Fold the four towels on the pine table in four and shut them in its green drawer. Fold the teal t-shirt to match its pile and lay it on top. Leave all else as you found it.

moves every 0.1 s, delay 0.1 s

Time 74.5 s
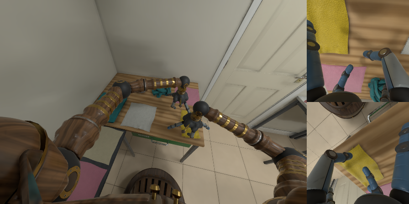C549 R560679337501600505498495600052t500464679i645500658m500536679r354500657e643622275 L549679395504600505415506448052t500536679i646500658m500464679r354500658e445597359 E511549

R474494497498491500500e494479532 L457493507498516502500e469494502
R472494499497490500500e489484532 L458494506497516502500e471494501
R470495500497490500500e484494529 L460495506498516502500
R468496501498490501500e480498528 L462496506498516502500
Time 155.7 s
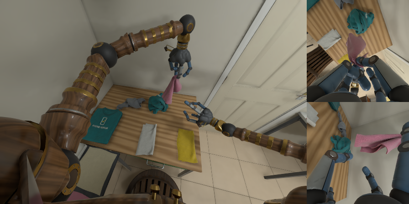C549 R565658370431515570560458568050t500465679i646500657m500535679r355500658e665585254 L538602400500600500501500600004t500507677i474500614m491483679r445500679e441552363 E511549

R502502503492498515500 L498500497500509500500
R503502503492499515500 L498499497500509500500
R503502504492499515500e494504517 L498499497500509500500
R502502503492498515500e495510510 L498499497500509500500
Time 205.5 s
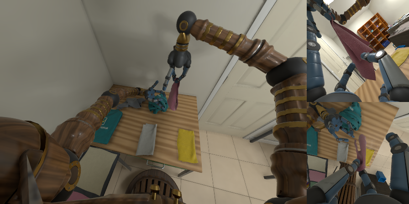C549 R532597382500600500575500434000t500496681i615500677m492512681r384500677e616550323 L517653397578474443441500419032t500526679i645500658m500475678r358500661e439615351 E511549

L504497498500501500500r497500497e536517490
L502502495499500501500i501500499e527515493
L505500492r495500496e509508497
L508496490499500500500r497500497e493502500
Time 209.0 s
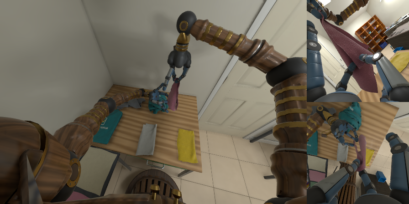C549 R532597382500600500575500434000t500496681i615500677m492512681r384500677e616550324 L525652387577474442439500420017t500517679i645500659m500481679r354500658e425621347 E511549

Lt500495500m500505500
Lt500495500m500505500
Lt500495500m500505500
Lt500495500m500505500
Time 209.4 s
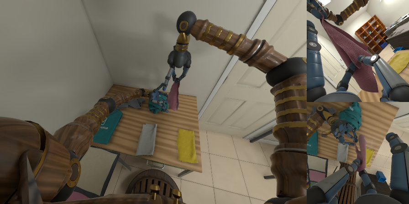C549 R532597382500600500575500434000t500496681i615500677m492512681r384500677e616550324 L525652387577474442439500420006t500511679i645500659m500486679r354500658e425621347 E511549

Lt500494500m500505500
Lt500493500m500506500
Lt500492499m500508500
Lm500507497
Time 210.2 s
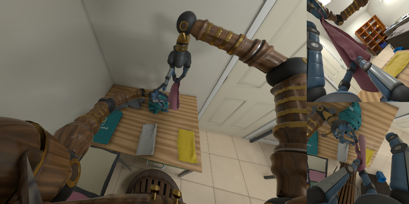C549 R532597382500600500575500434000t500496681i615500677m492512681r384500677e616550324 L525652387577474442439500420000t500506682i638500664m500487682r358500661e425621347 E511549

Li494500504r508500506
Li495500504r508500505
Li497500502r508500505
Lr508500505
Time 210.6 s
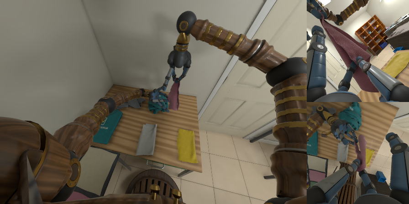C549 R532597382500600500575500434000t500496681i615500677m492512681r384500677e616550324 L525652387577474442439500420000t500506682i629500671m500486682r368500668e425621347 E511549

Lr508500505
Li499500501r508500505
Li498500501r509500504
Li499500501r507500503
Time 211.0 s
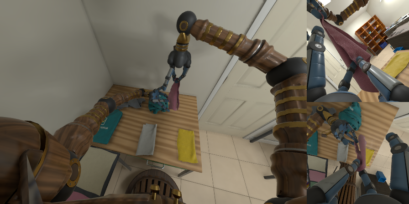C549 R532597382500600500575500434000t500496681i615500677m492512681r384500677e616550324 L525652387577474442439500420000t500506682i630500671m500487682r377500674e425621347 E511549

Lr506500502
L499499498
Li503500498
hold
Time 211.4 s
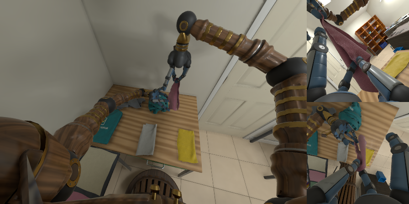C549 R532597382500600500575500434000t500496681i615500677m492512681r384500677e616550324 L525652387577474442440500420000t500506682i627500673m500487682r385500676e425621347 E511549

hold
R504500499500502500500 L501498498501497501500
R507501500500505500500 L501498499501493502500
R511502501500507500500 L500497500501489503500
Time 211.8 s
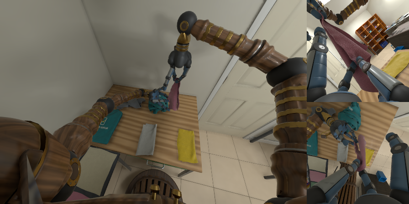C549 R534597382500600500573500432000t500496681i615500677m492512681r384500677e617550323 L525652387580475445443500418000t500506682i626500673m500486682r385500677e420621346 E511549

R514502503500509500500 L500497500502486504500
R516502503500510500500e508501495 L500497500502485505500
R516503503500509500500e506499496 L500497500502484505500
R516503503500509500500 L501497500502484505500
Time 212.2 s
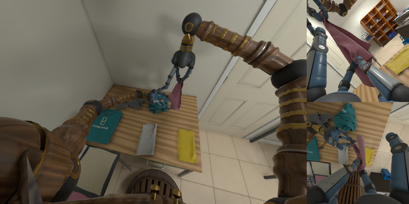C549 R540599384500600500563500422000t500496681i615500677m492512681r384500677e621550321 L527651388591482463462499407000t500505682i626500673m500486682r385500677e401622339 E511549

R516503503501510500500 L501497501502484505500
R515503502501510500500 L501497501502484505500
R515504502500509500500 L501497500502485505500
R515504501500509501500 L500496499503486507500
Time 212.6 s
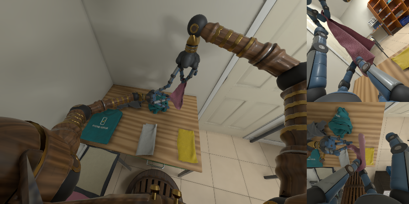C549 R547601386500600500551500414000t500496681i615500677m492512681r384500677e624552318 L527651390598490485484500401000t500505682i626500673m500486683r385500677e388623331 E511549

R515504500500508502500 L500496499504487509500
R515505499500508503500 L500495499504488510500
R514506498500508504500 L500494499504489511500e481474502
R514506498501508504500 L500494499504489511500e483467507
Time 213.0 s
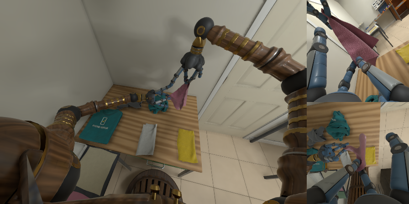C549 R553603386495600500539502408000t500496681i615500677m492512681r384500677e630556315 L528649391600504503502505400000t500505681i626500673m500486683r385500677e377616329 E511549

R515505498501508504500 L500495499505489511500e486466509
R514505498500508504500 L500495498505489511500e490469509
R514505498500508504500 L500495498504489511500e492471508
R514506498500507504500 L500495498504489511500e496473509
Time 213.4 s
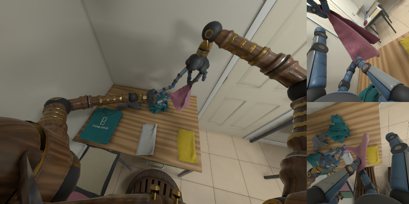C549 R559606386489599502527504404000t500496681i615500677m492512681r384500677e636560310 L527648392596520520518513402000t500504681i626500673m500485683r385500677e371602332 E511549

R514506498500507504500 L500494499504489511500e500474511
R513506498500508504500 L501495499504490512500e503475512
R513507498500508504500 L502493499505491512500e507473515
R513508498500508504500 L502494499504495513500e513455523
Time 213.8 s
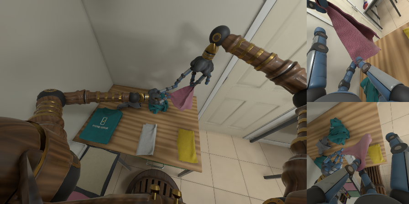C549 R565609386483599503516506401000t500496681i615500677m492512681r384500677e641564305 L527647392587534536529524407000t500504681i626500673m500485683r385500677e371591336 E511549

R513508499499509505500 L502493500503499514500
R513508499498509506500e507511492 L503492501503502516500
R512508498498509505500 L504492501503502516500e534426526
R512507498499508505500 L504491501502502516500e537432520
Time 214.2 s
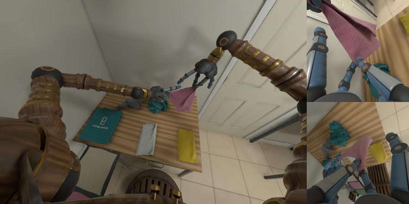C549 R570613386476597503502504400000t500496681i615500677m492512681r384500677e645568300 L528644393578550537522534409000t500504681i626500673m500485683r385500677e381562347 E511549

R512508498499508505500 L503492500502502516500e542433516
R511509498499509505500 L503492500502502516500e548435512
R511508498499509505500 L503492501503502516500e550437507
R511509498499509505500 L504492501503502516500e552441503
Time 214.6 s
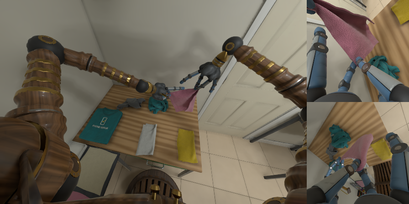C549 R574617385469595505489502401000t500496681i615500677m492512681r384500677e649574294 L529642394565566537510541410000t500504681i626500673m500485683r385500677e399535352 E511549

R512508499499508505500 L503492501502502517500e555444499
R510508499499508506500 L503492500500503516500e559444494
R510509499498507506500 L504492501499504514500e561447489
R507508499499505504500 L504492502498504511500e546464490
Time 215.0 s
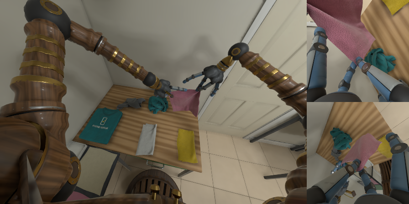C549 R579621386462592507477498403000t500496681i615500677m492512681r384500677e651581289 L530640394551578536496544410000t500504681i626500673m499485683r385500677e420513349 E511549

R505506499499503503500 L503494501497504508500e527484495
R503504499499503503500 L501495501496504507500e516493498
R502504500499503503500 L500496501496504507500e513497500
R503506499499503503500 L503495500496505507500e512501502
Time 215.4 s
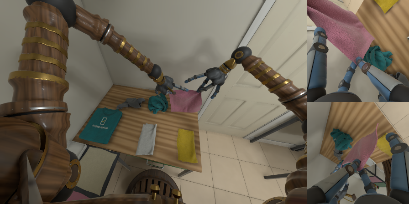C549 R581624386457590508472495404000t500496681i615500677m492512681r384500677e652584287 L531637396544585529486538409000t500504681i626500673m499485683r385500677e427507347 E511549

R506507499499503504500 L505495499496505508500e505510507
R507507499499504505500 L505495499495506509500e497522512
R508509499499505505500 L505494500494507511500e495531516
R507510499499505506500 L505492501493508512500e500535518
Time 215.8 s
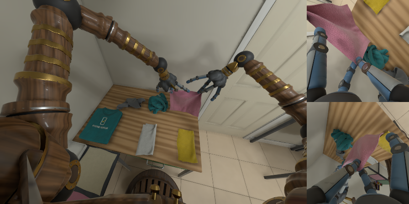C549 R584628386452587509467491406000t500496681i615500677m492512682r384500677e653589283 L533635396533592519472529408000t500504681i626500673m499485683r385500677e427513351 E511549

R508510500499505506500 L506492501493508512500e507535517
R508510499498505506500 L505493501494508511500e513532515
R506508499499504505500 L504494501495506509500e515526512
R503505499499502503500 L503495500497504507500e513518508
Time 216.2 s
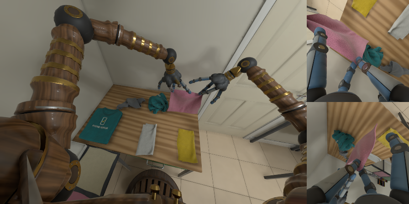C549 R588632386444582511461486409000t500496681i615500677m493512682r384500677e653596279 L536633396519598507458515410000t500504681i626500673m499486683r385500677e431524356 E511549

R501501499500501501500 Le509511505
hold
hold
hold
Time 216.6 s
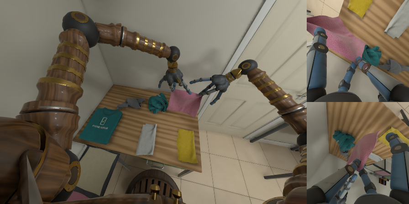C549 R588633386444582511461485409000t500496681i615500677m493512682r384500677e653597279 L536632396516598506457512411000t500504681i626500673m499486683r385500677e432526357 E511549

hold
hold
hold
R498499499 L498499499
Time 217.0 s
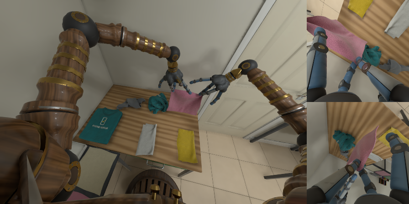C549 R588633386444582511461485409000t500496681i615500677m493512682r384500677e653597279 L536633396516598506457513411000t500504681i626500673m499486683r385500677e432526357 E511549

R497499499 L497499500
hold
R498498499
hold
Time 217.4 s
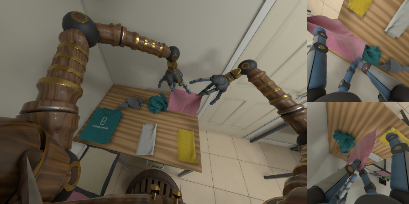C549 R588633386444582511461485409000t500496681i615500677m493512682r384500677e653597279 L536633396516598506457513411000t500504681i626500673m499486683r385500677e432526357 E511549

hold
hold
R498499499
hold
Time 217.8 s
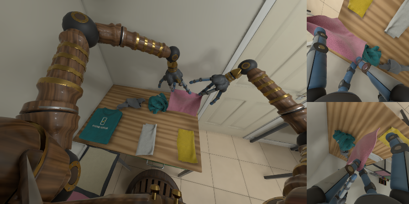C549 R588633386444582511461485409000t500496681i615500677m493512682r384500677e653597279 L536633396516598506457513411000t500504681i626500673m499486683r385500677e432526357 E511549

hold
hold
hold
hold
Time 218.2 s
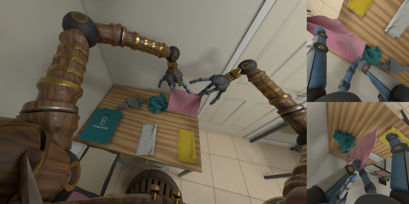C549 R588633386444582511461486409000t500496681i615500677m493512682r384500677e653597279 L536633396516598506457513411000t500504681i626500673m499486683r385500677e432526357 E511549

hold
hold
hold
hold
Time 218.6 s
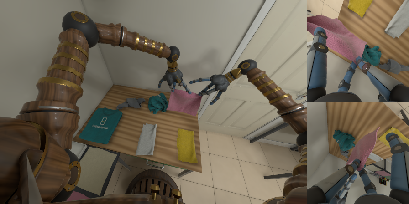C549 R588633386444582511461485409000t500496681i615500677m493512682r384500677e653597279 L536633396516598506457513411000t500504681i626500673m499486683r385500677e432526357 E511549

hold
hold
B499500500
B491500500
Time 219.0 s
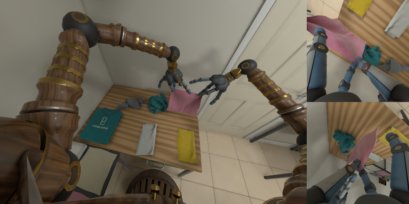C549 R588633386444582511461485409000t500496681i615500677m493512682r384500677e653597279 L536633396516598506457513411000t500504681i626500673m499486683r385500677e432526356 E511549

B477500500
L498497495500500500500 B463500500
B452500500
B445500500
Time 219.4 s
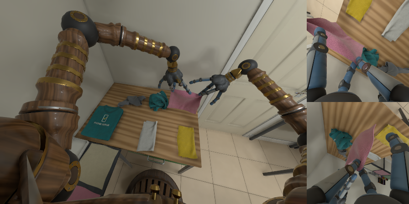C549 R588633385444582511461485409000t500496681i615500677m493512682r384500677e653596276 L535633395516599505457512411000t500504681i626500673m499486683r385500677e431525354 E511549

L498499498 B445500500
B452500499
B464500499
B479500500
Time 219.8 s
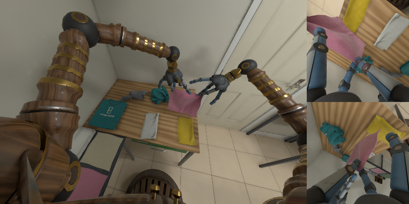C549 R588632388444582512461486409000t500496681i615500677m493512682r384500677e653597282 L536632398516598506457513411000t500504681i626500673m499486683r385500677e433527359 E511549

R499502504499500500500
R499501502
hold
hold
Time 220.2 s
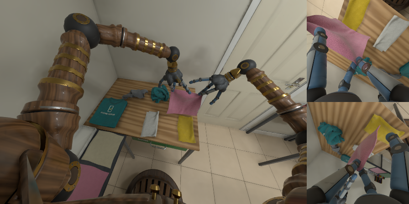C549 R588634387444582511461485409000t500496681i615500677m493512682r384500677e652596278 L536634397516599505457512411000t500504681i626500673m499486683r385500677e432527356 E511549

hold
hold
hold
hold
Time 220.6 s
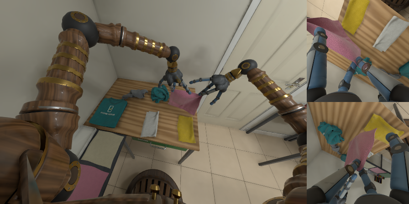C549 R588633386444582511461485409000t500496681i615500677m493512682r384500677e653597279 L536632396516598506457512411000t500504681i626500673m499486683r385500677e432526357 E511549

hold
hold
hold
hold
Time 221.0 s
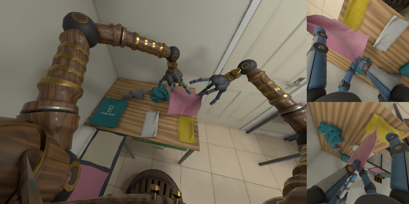C549 R588633386444582511461485409000t500496681i615500677m493512682r384500677e653597279 L536633396516599505457512411000t500504681i626500673m499486683r385500677e432527356 E511549

hold
hold
R499499499
R497500495500503499500 L499500500500503500500
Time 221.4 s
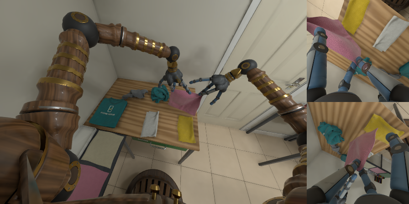C549 R588633386444582511461485409000t500496681i615500677m493512682r384500677e653597279 L536633396516599506457512411000t500504681i626500673m499486683r385500677e432527357 E511549

R495501490500506499500 L500501500499506501500
R492501485499509498500 L500502500499509502500
R491502482499511498500 L501503501499511502500
R490503480499513498500e507503482 L501503502499512502500
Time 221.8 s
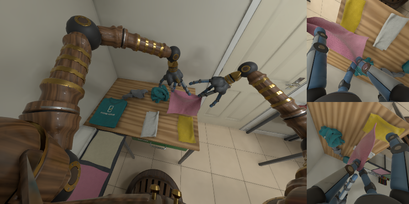C549 R586634381448583517449486415000t500496681i615500677m493512682r384500677e655599272 L536634397515599502445510417000t500504681i626500673m499486683r385500677e433531358 E511549

R490503479498513498500 L501504502499513502500
R490502480498512497500 L502504503499513502500
R490503481499512497500 L502504502499512502500e514513504
R490504480499512498500 L501504502499512502500e514510503
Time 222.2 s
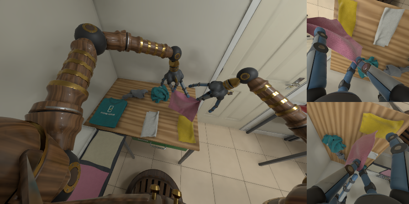C549 R582636373456586525433486427000t500496681i615500677m493512682r384500677e658599264 L538636398511599498430506429000t500504681i626500673m499486683r385500677e437536360 E511549

R490503480498512498500 L501503502499513502500
R490503481498512497500 L502503501499513502500
R488503482498512497500 L503504500499512502500
R487503483498512498500 L504504500500512502500
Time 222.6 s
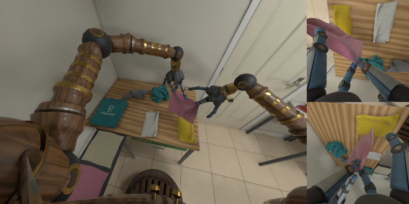C549 R578638365464588531419488442000t500496681i615500677m493512682r384500677e660600259 L539638399508600494417503444000t500504681i626500673m498486683r385500677e441540361 E511549

R487503483498513498500 L505504499501513501500
R486503484497513498500e500498503 L505503498502513500500e512506501
R485503484497512498500e499499506 L505503498502512501500
R485503485497512498500e499499508 L505503497501512501500
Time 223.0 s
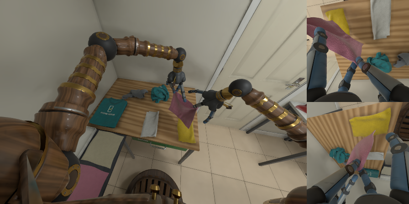C549 R573640358473590534409488459000t500496681i615500677m493512682r384500677e660600259 L541640399505600494408502461000t500504681i626500673m498486683r385500677e445542361 E511549

R485503485498512498500e497501510 L506504497501513500500
R486503485497512498500 L506503498501513500500
R485504485497513498500 L505503497501513501500
R485504485498513498500 L506504497501512501500
